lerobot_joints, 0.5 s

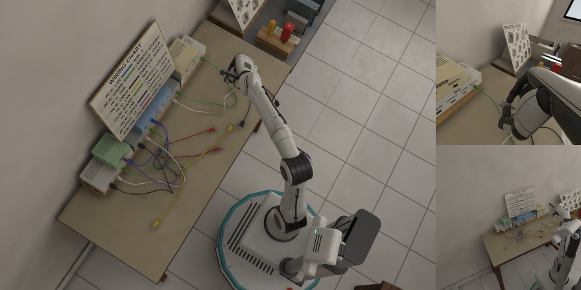R joints 37 13 94 -27 35 50, 623 -426 136, 39 6 -92, 23 -97 3, 2, tips 27 49 154, 26 80 156, 9 64 89, -15 61 79, -31 59 72. Torso joints 375. Base. Camera 233 501 1973, 13 -31 -94, -85 -52 6
{"j1.pos": 37.5, "j2.pos": 13.0, "j3.pos": 94.5, "j4.pos": -26.7, "j5.pos": 35.2, "j6.pos": 49.7, "grip.pos": 1, "thumb_x.pos": 26.8, "thumb_y.pos": 48.7, "thumb_z.pos": 154.3, "index_x.pos": 25.8, "index_y.pos": 80.1, "index_z.pos": 156.4, "middle_x.pos": 9.2, "middle_y.pos": 64.0, "middle_z.pos": 88.6, "ring_x.pos": -14.6, "ring_y.pos": 61.1, "ring_z.pos": 79.0, "little_x.pos": -31.3, "little_y.pos": 59.3, "little_z.pos": 71.9, "t1.pos": 374.7, "forward.pos": 0.0, "left.pos": 0.0, "turn_left.pos": 0.0}

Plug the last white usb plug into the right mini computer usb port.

{"j1.pos": 27.8, "j2.pos": 24.5, "j3.pos": 88.7, "j4.pos": -58.3, "j5.pos": 42.5, "j6.pos": 95.8, "grip.pos": 0, "thumb_x.pos": 27.6, "thumb_y.pos": 62.4, "thumb_z.pos": 148.1, "index_x.pos": 28.6, "index_y.pos": 66.8, "index_z.pos": 148.7, "middle_x.pos": 9.2, "middle_y.pos": 64.2, "middle_z.pos": 89.3, "ring_x.pos": -14.9, "ring_y.pos": 61.5, "ring_z.pos": 78.6, "little_x.pos": -30.7, "little_y.pos": 59.6, "little_z.pos": 72.2, "t1.pos": 374.7, "forward.pos": 0.0, "left.pos": 0.0, "turn_left.pos": 0.0}
